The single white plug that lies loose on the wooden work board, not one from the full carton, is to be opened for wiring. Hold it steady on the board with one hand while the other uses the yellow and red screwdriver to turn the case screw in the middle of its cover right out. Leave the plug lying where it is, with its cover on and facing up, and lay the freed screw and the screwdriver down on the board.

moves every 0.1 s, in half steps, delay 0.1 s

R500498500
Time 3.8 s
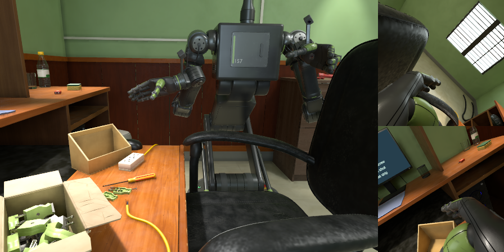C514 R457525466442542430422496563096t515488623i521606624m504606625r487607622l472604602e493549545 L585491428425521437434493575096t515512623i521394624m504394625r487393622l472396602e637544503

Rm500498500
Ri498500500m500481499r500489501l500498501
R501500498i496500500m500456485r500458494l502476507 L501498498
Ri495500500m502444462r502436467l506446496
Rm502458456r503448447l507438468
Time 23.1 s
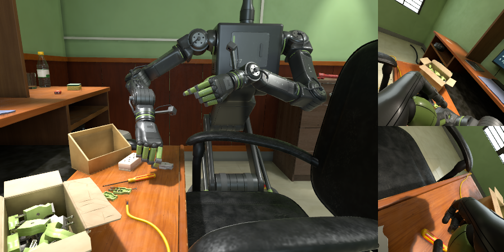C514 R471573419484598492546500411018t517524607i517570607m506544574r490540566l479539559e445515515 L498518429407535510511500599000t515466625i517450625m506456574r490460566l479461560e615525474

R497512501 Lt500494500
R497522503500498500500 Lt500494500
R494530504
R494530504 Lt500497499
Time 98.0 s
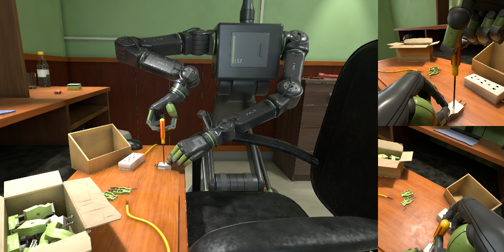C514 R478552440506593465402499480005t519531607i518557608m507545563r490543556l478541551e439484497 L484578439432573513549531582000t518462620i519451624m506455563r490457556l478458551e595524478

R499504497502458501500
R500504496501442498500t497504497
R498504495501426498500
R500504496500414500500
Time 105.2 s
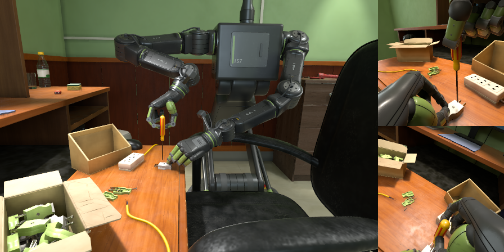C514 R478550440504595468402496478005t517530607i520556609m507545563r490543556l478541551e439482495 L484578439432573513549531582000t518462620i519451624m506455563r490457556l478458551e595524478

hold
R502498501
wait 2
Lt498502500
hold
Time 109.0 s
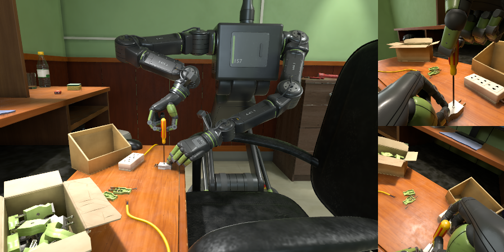C514 R478552439504595468402496478006t518529607i519555608m507545564r490543557l478541552e440483494 L484578439432573513549531582000t518462620i519451624m506455563r490457556l478458551e595524478

hold
Rt500503499i501493496
Rt500502499i501494497
Rt500503499i501493496
R502502501t500504498i501492495m500500499r500500499
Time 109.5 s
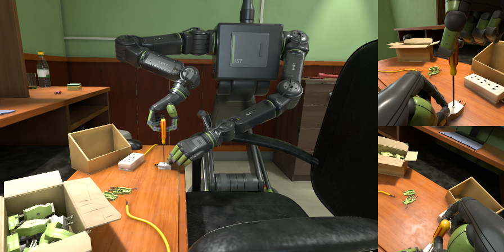C514 R478552439504595468402497478006t518529607i520555608m507545564r490543557l478541552e440483494 L484578439432573513549531582000t518462620i519451624m506455563r490457556l478458551e595524478

R502506501t500505498i501491495l500500499
Rt500506497i501490494
R501506503500498500500
R501504503500488500500t499505496
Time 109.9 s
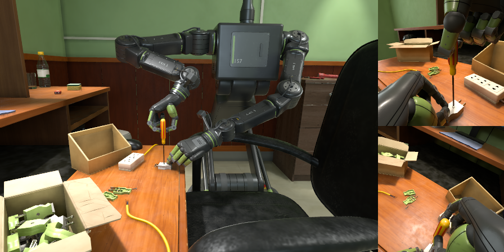C514 R479553439504595468403497478005t519531608i520556608m507545563r490543556l478541551e440483494 L484578439432573513549531582000t518462620i519451624m506455563r490457556l478458551e595524478

R499504502502476501500
R500506500502460501500
R501506498500444500500
R501506498500426500500
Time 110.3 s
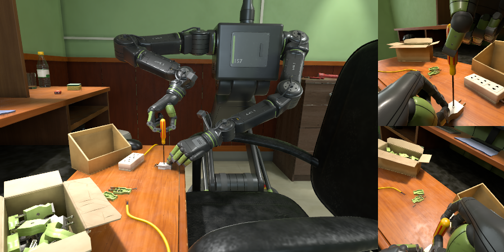C514 R479553438511595469410496457005t519531607i520557608m507545563r490543556l478541551e437482500 L484578439432573513549531582000t518462620i519451624m506455563r490457556l478458551e595524478

R501506498500414500500
R501506498503410499500
R503508499503410499500
R503506497500426500500
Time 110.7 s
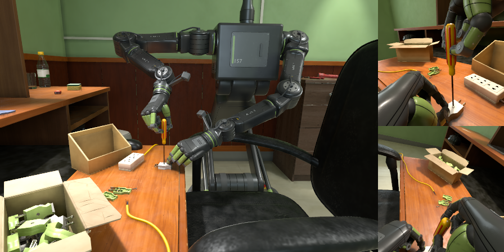C514 R480553438528595485459498409005t519531607i520557608m507545563r490543556l478541551e431476521 L484578440432573513549531582000t518462620i519451624m506455563r490457556l478458551e595524478

R501504498498444499500
R501504498498456499500
R503504499500458500500
R503504499500460500500
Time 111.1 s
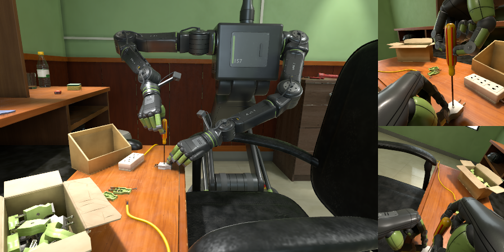C514 R480553438532595494491497400005t519531607i520557608m507545563r490543556l478541551e431475523 L484578440432573513549531582000t518462620i519451624m506455563r490457556l478458551e595524478

R501504498500460500500
R503504499500460500500
R503504499498462499500
R503504499498462499500 Lt498502501
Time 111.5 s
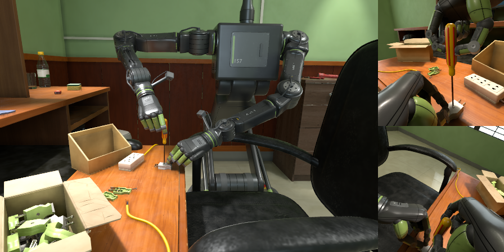C514 R481553438532595504520497402005t519531607i520557608m507545563r490543556l478541551e431475522 L484578440432573513549531582000t518462620i519451624m506455563r490457556l478458551e595524478

R504504502500456500500
R506504500500444500500
R508504501500436500500e509508447
R510504502500426500500e516510435
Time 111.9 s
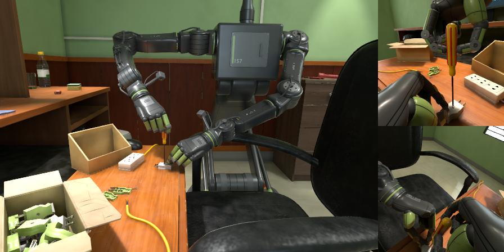C514 R481553438529595514553497415005t519531607i520557608m507545563r490543556l478541551e432477516 L484578440432573513549531582000t518462620i519451624m506455563r490457556l478458551e595524478

R507504503500414500500t498504497e524516421
R509504504501408498500e533520410
R508504506501406498500e541518406
R506504507500404500500e547512407
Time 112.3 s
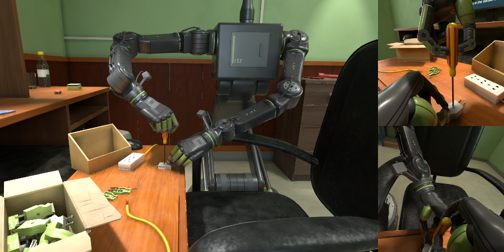C514 R482553439515595529593496462005t519531607i520557608m507545563r490543556l478541551e437479501 L484578440432573513549531582000t518463620i519451624m506455563r490457556l478458551e595524478

R504504506500406500500
R503504508500406500500
R503504508502406501500
R501504509502406501500e554504438
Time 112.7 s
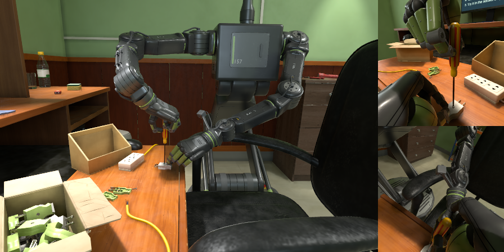C514 R482553441494595531595496530005t519531607i520557608m507545563r490543556l478541551e447482483 L484578440432573513549531582000t518463620i519451624m506455563r490457556l478458551e595524477

R501504509500406500500e547498448
R499504508500414500500e537498463
R500504506502426501500e532496470
R498504504502442501500
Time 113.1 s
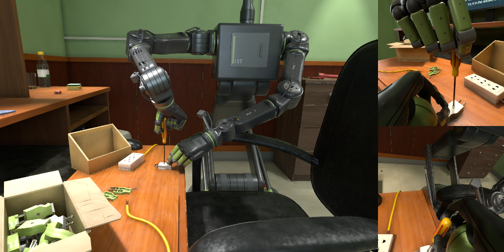C514 R481553442474595520553497585005t519531607i520557608m507545563r490543556l478541551e457481471 L484578439432573513549531582000t518463620i519451624m506455563r490457556l478458551e595524478

R498504504502456501500
R498504504500472500500t497504497i501488493
hold
R501500503
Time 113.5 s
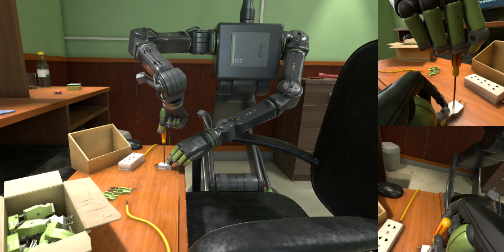C514 R480553442471595514534497594005t519531607i520557608m507545563r490543556l478541551e459480470 L484578439432573513549531582000t518463620i519451624m506455563r490457556l478458551e595524478

R501492503
R502486501
R502480501t498503497i501489494
R507482499501516503500t498500498i500492495
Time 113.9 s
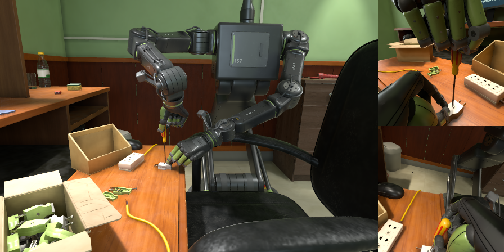C514 R480552442471595514533497594005t517531608i519557609m507545563r490543556l478541551e459480470 L484578439432573513549531582000t518463620i519451624m506455563r490457556l478458551e595524478

R513488495502544505500t499499498i501493496
R512494492501574507500i502492496m500500501l500500501
R506498492500594504500r500500501e471504527
R501498492499606502500t500503498i501493496e456498544
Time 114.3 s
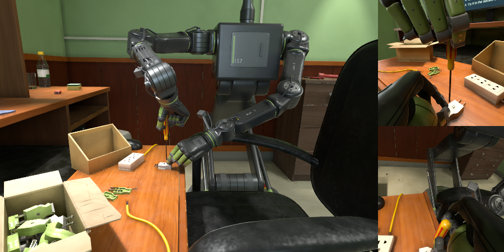C514 R482550441475593526568497574006t517529607i519555608m507545563r490543556l478541551e457481471 L484578439432573513549531582000t518463620i519451624m506455563r490457556l478458551e595524478

R498498490498610499500t500504498i501493496r499500500e442502561
R495498491498612499500t500505498i501492495m500500499l501500499e436498577
R494498493497612501500t500506497i502491494e433494594 Lt498501500
R493496495497610501500i502490493e437486606
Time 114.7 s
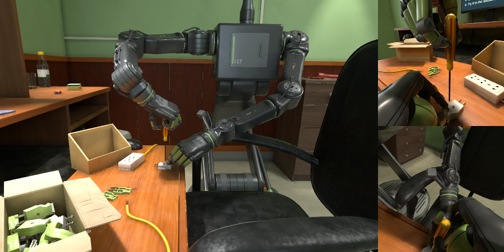C514 R482550439502593536600498501006t517530608i519556609m507545563r489543557l478541551e446480483 L484578439433573513549531582000t518463620i519451624m506455563r490457556l478458551e595524477

R492500499498612499500t500506496i502489493r500501499e443486613
R492498499498608499500
R491498501499602502500
R492496503499590502500
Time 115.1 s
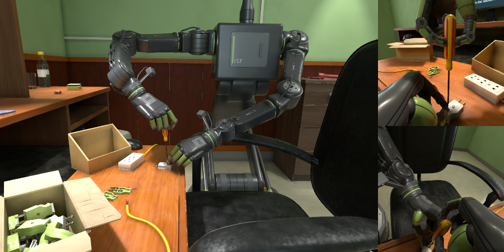C514 R481550437528594521563499422004t517531608i524556609m507545563r490543556l478541551e433477511 L484578439433573513549531582000t518463620i519451624m506455563r490457556l478458551e595524478

R496496505498568499500
R498496504498550499500
R499498502500544500500t501503496i496490494l500501500
R499498502500542500500t501501497i496493495
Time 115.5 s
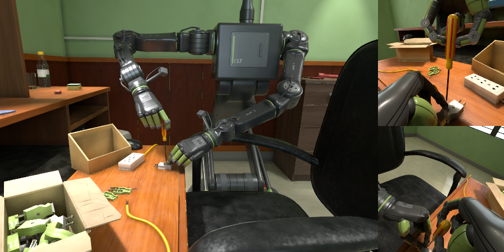C514 R480550437534594508528498404004t517531608i524556609m507545563r490543556l478541551e431475520 L484578439432573513549531582000t518463620i519451624m506455563r490457556l478458551e595524478

R498498504500542500500t501500498i498493496
R498498504500542500500t500500498
R500498504500542500500m500500501r500499501l501499501
R500500504501544503500
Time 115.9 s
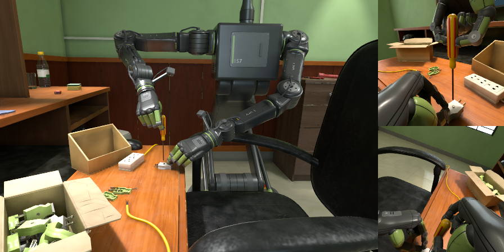C514 R479550438535593496493498400006t518529607i519555608m507545563r490543556l478542551e431475525 L484578439432573513549531582000t518463620i519451624m506455563r490457556l478458551e595524478

R499498502499542502500
R499496502500544500500t500503498
R498498504500556500500t500502498
R498498506499572502500t500503498
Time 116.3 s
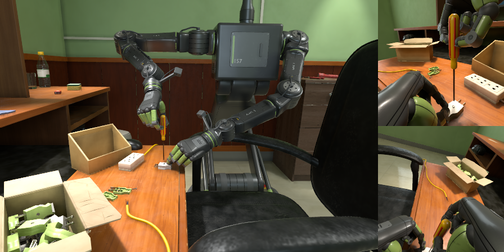C514 R479550438532594486465498406006t518529607i519555608m507545564r490542557l478541551e431475525 L484578439432573513549531582000t518463620i519451624m506455563r490457556l478458551e595524478

R500498506499584502500t500504498i501493496 Li500503499
R501498507500594500500e519514402
R503498508499598502500t500506497i501491495m500500499r500501499
R503496508498584504500t500506496i502490494
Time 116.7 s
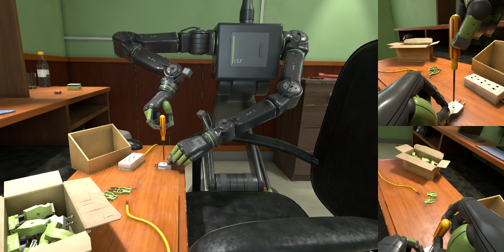C514 R478549439515593467411498454005t518530608i519556609m507545564r490543557l478541551e435478505 L484578440432573513549531582000t518463620i518451624m506455563r490457556l478458551e595524478

R503502508501562503500l500501499
R502504505502536501500
R501504503t500504496
Rt501501497i494494495
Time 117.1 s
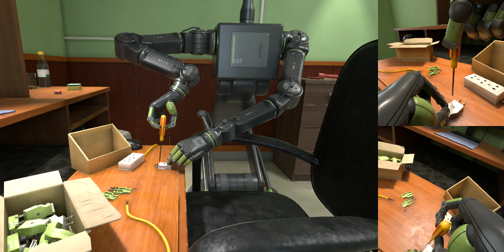C514 R478550440504593465402497483004t517531608i526555609m507545563r490543556l478542551e440481495 L484578439432573513549531582000t518463620i518451624m506455563r490457556l478458551e595524478

Rt502500498i494495496l500500501
Ri495494496m500500501
Rr500499501l501499501
Ri500494497
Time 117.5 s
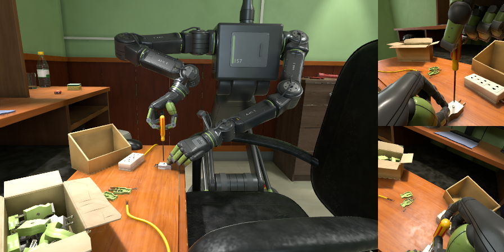C514 R478551440504594465402497482006t519529607i519555608m507545563r490543556l478542551e440481495 L484578439432573513549531582000t518463620i518451624m506455563r490457556l478458551e595524478

R502498501
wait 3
Li500504498
hold
Rt499502498
Lt498501501i501503499
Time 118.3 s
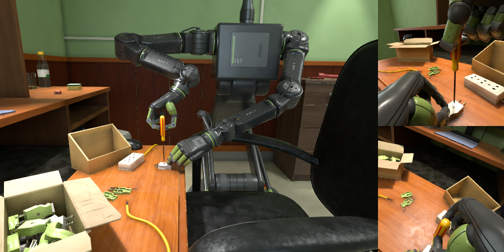C514 R478551440504594465402497482006t519529608i519555608m507545564r490542557l478541552e440481494 L484578439432573513549531582000t518463620i518452623m506455563r490457556l478458551e595524478

hold
hold
R502498501
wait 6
Rt498502498
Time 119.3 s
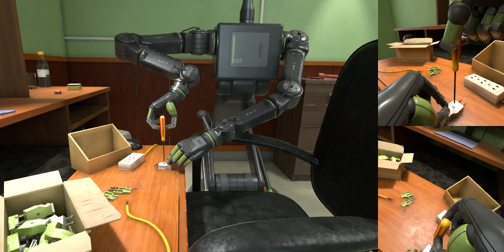C514 R478551440504594465402497482006t519529607i519555608m507545564r490542557l478541552e440481494 L484578439432573513549531582000t518462620i519451624m506455563r490457556l478458551e595524478

hold
hold
hold
hold
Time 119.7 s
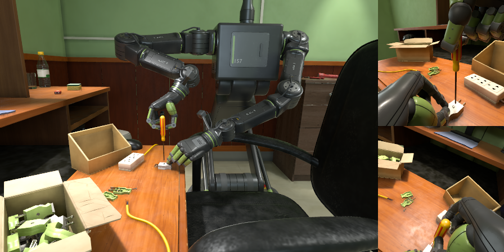C514 R478551440504594465402497482006t517529607i519555608m507545564r490542557l478541552e440481494 L484578439432573513549531582000t518462620i519451624m506455563r490457556l478458551e595524478

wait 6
R501502498
R500504496
R500506496
R501504498
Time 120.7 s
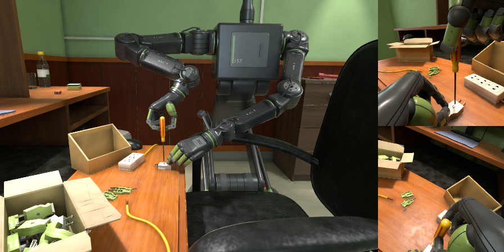C514 R478552439504594465402497482006t517529607i519555608m507545564r490542557l478541552e440481494 L484578439432573513549531582000t518463620i519451624m506455563r490457556l478458551e595524478

R502504501
R501504503 Li500503499
R501504503
hold
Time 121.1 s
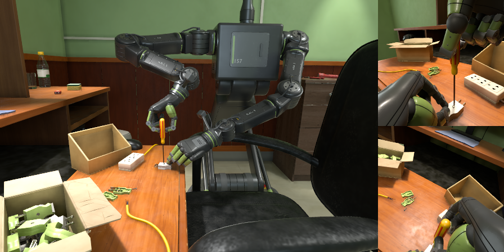C514 R478553439504594465402497482006t517529607i519556608m507545564r490542557l478541552e440482494 L484578439432573513549531582000t518462620i519451624m506455563r490457556l478458551e595524478

R502502501t499503498i501493496
Rt499504498i501492496r500501499
Ri502492495m500500499
Rt500506497i502491495l500501499
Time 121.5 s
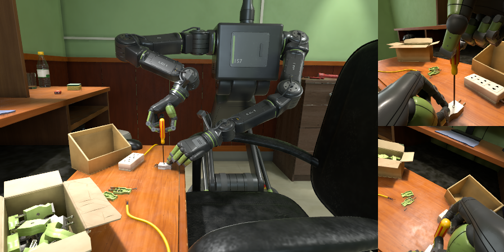C514 R478553439504594465402497482006t517529607i519556608m507545564r490543557l478541552e440482494 L484578439432573513549531582000t518462620i519451624m506455563r490457556l478458551e595524478

Ri502490494
Rt499506496
Rt499505496
R499500502
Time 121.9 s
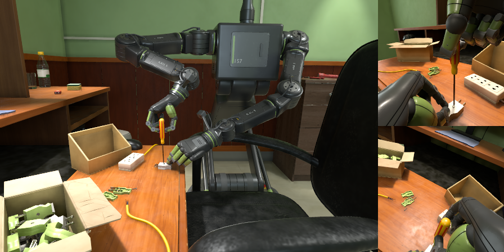C514 R478553439504593465402497482005t518531608i518557609m507545563r490543556l478542551e440482494 L484578439432573513549531582000t518462620i519451624m506455563r490457556l478458551e595524478

R501496503
R502492501
R503490499t499503496i502490494
R504494500t499500498i502492496r500500499
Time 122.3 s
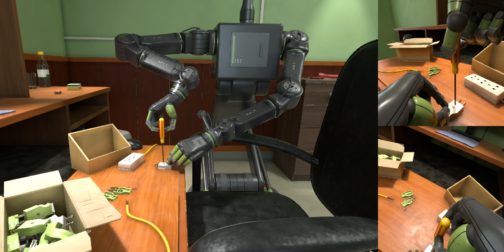C514 R478552439504594465402497482005t518531608i518557609m507545563r490543556l478542551e440482494 L484578439432573513549531582000t518462620i519451624m506455563r490457556l478458551e595524478

R504500502i501493496
R502504501i501492496m500500501r500500501l500499501
R500504500t499501498i501493496
R502502501
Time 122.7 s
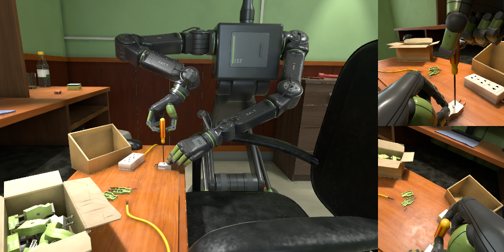C514 R478553439504594465402497482006t517529607i519555608m507545563r490543557l478541551e440482494 L484578439432573513549531582000t518462620i519451624m506455563r490457556l478458551e595524478

R502502501
hold
R502500501
hold
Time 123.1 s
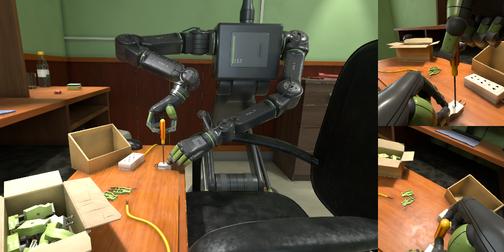C514 R478554439504594465402497482006t517528607i519555608m507545564r490543557l478541552e440482493 L484578439432573513549531582000t518462620i519451624m506455563r490457556l478458551e595524478

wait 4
R502492501
R500488500
R498488499
R497492497
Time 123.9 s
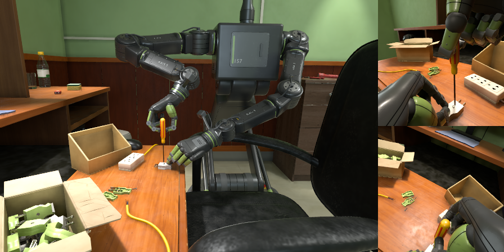C514 R478552439504594465402497482006t517528607i519555608m507545564r490543557l478541552e440482494 L484578439432573513549531582000t518462620i519451624m506455563r490457556l478458551e595524478

R499498497
R500502500
R501504503
R502504501e502494494
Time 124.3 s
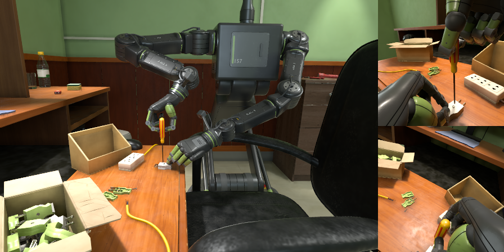C514 R477552438504594465402497482006t517528607i519555608m507545564r490543557l478541552e440482494 L484578439432573513549531582000t518462620i519451624m506455563r490457556l478458551e595524478

R502504501e502496496
hold
hold
hold
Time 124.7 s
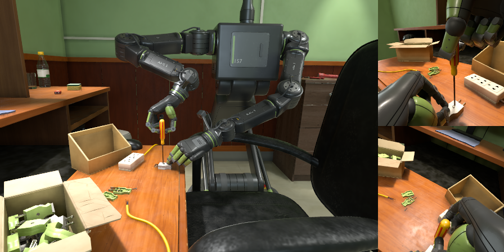C514 R477553438504594465402497482006t517528607i519555608m507545564r490543557l478541552e440482493 L484578439432573513549531582000t518462620i519451624m506455563r490457556l478458551e595524478

R502498501
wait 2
R502492501
R502488501
R504488502
R506492500
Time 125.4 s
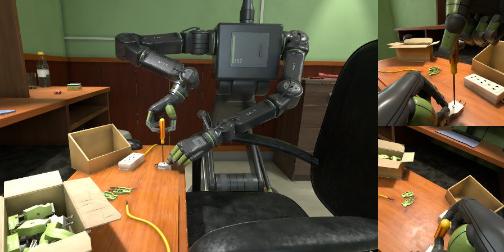C514 R478552438504594465402497482006t517528607i519555608m507545564r490543557l478541552e440481493 L484578439432573513549531582000t518462620i519451624m506455563r490457556l478458551e595524478

R506498500
R504502502
R501504503
R502504501
